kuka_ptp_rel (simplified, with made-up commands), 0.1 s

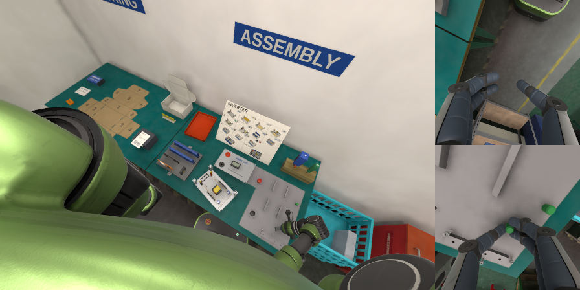R joints 37 -16 85 19 -105 28, 245 -301 18, 1 0 -100, 40 -92 0, 3, tips 0 -10 146, 12 10 147, -12 10 147. L joints 75 10 81 -37 -108 -68, 125 635 150, 0 0 -100, -97 -23 0, 29, tips 0 24 145, 12 -22 146, -12 -22 146. Torso joints 810. Base. Camera 93 25 1015, 45 17 -87, 36 -93 0

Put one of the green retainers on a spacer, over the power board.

R: GRIP(0.0)
L: GRIP(29.6)
